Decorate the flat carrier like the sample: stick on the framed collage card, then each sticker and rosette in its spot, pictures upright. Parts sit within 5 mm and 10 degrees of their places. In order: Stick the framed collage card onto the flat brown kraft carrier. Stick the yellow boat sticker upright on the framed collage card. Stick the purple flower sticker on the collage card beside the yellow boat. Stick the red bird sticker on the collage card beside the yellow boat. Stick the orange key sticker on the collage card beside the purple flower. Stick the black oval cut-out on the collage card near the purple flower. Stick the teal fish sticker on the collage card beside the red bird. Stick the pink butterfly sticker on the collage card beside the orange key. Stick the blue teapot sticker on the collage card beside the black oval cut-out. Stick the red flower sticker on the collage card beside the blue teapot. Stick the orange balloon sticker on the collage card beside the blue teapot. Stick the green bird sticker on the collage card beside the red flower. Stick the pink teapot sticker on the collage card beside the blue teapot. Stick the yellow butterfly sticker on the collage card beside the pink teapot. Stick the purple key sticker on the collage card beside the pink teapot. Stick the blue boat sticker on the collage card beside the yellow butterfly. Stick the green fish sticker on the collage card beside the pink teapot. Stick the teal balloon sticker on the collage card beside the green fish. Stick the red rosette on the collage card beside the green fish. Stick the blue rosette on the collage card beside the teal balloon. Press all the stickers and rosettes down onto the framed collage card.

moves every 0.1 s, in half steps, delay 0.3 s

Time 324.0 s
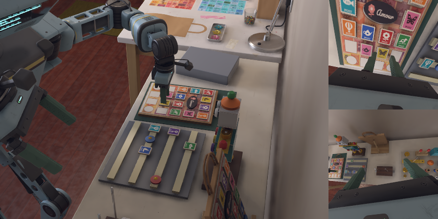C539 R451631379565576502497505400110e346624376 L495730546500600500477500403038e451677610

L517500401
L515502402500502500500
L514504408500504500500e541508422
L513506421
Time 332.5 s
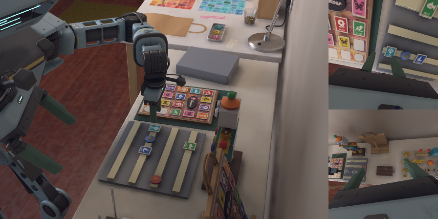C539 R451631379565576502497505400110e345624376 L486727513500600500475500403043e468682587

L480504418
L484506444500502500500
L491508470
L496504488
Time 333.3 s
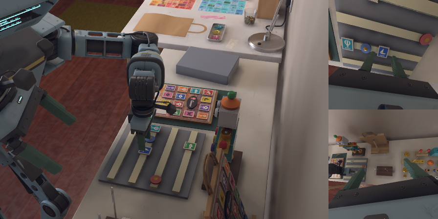C539 R451631379565576502497505400110e346624376 L478728483500600501474500404046e476685559

L499528502
L499532502
L499530502
L500522500
L500514500
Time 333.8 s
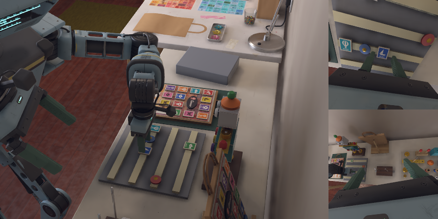C539 R451631379565576502497505400110e345624376 L478731483500600500474500404046e476687560

hold
hold
L502500501498500499483
hold
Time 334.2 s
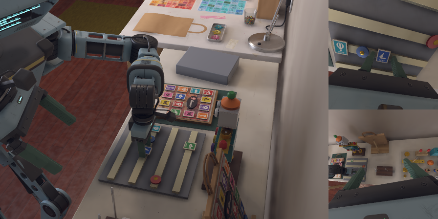C539 R451631379565576502497505400110e346624376 L478736483500600500474500404046e476689560

L500500500
hold
hold
L500500500500500500494
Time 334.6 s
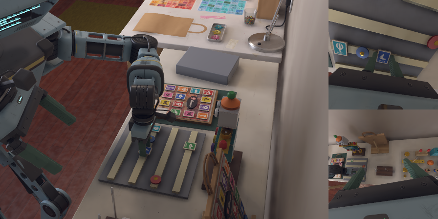C539 R451631379565576502497505400110e346624376 L479736483500600500474500404034e475689561

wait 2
L500490500
L499480502
L502468510
L506464522
L512470544502498501500e496478540
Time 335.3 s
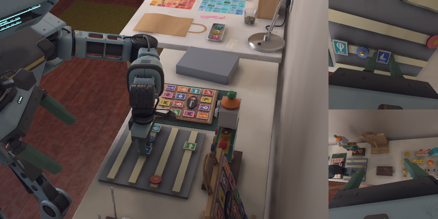C539 R451631379565576502497505400110e346624376 L478736483500600499474499404033e476689561

L519482569e489480563
L525492586500498500500e480488580
L527498598500498500500e472486594
L527500598
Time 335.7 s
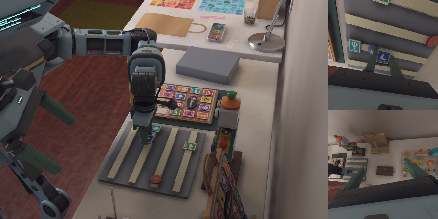C539 R451631379565576502497505400110e345624376 L480728490500600500475500403033e475685565

L527498596500498500500
L527500596500496500500
L526502593
L524506584502498501500
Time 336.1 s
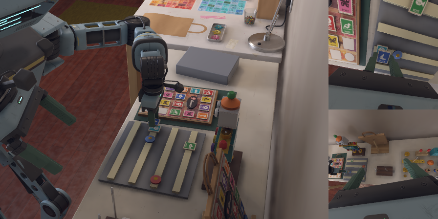C539 R451631379565576502497505400110e345624376 L486728511500600500476500403033e469682584

L520508571
L512510544
L506510522
L503508508
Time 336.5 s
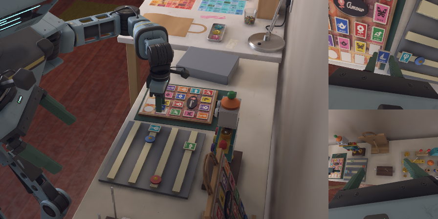C539 R451631379565576502497505400110e345624376 L491729531500600500478500403033e460679600

hold
hold
hold
L498512499
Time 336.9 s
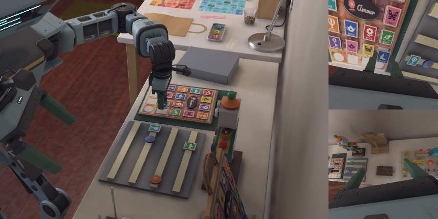C539 R451631379565576502497505400110e345624376 L493730535500600500478500403033e456678604

L497524501
L497528501
L499526502
L500520500
L500512500
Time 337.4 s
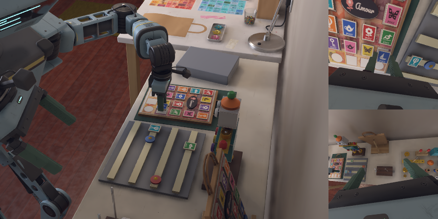C539 R451631379565576502497505400110e345624376 L492733535500600500478500403033e456679604

hold
hold
L500500500
L500498500500500500510
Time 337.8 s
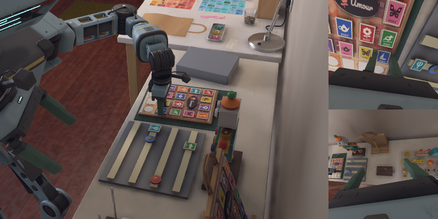C539 R451631379565576502497505400110e345624376 L492737536500600500478500403033e456680604

L500498500500500500504
hold
hold
hold
hold
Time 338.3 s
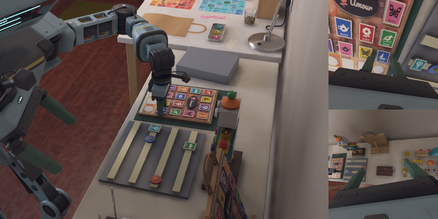C539 R451631379565576502497505400110e345624376 L492737535500600500478500403041e456680604

L500492500
L501480498
L502466496
L505458489
L516464468
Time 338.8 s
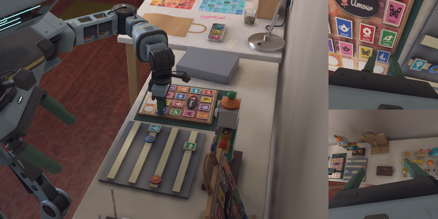C539 R451631379565576502497505400110e345624376 L492736536500600500478500403037e456680604

L526476444500502500503e539504449
L533490425e549504429
L541496413e550512417
L542500409500502500500e547518409
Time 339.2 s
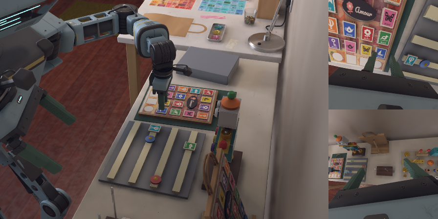C539 R451631379565576502497505400110e345624376 L494728532500600500478500403037e459679601

L542500409501502498504e540510408
L543504407501502498500e535506404
L543502407e527504403
L540502415498502499500e521500409
